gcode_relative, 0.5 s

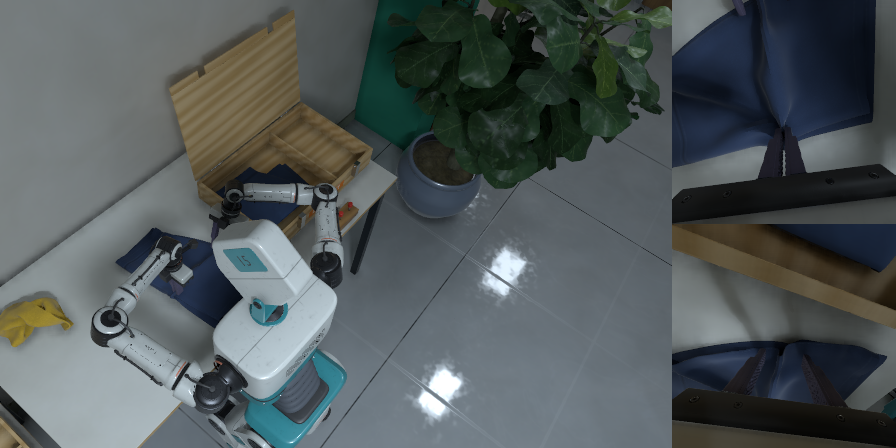R 457 -206 830, -7 32 -94, -98 -18 1, 66. L 447 15 846, -1 1 -100, -100 -5 1, 5. Base. Camera -321 504 2528, 26 -52 -82, -78 -61 13

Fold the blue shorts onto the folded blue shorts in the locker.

T1 G91 G1 X0.6 Y-0.1 Z-1.5 A0.9 B-0.1 C0.5 S66.3
T2 G91 G1 X0.0 Y0.0 Z0.0 A0.0 B0.0 C0.0 S0.0
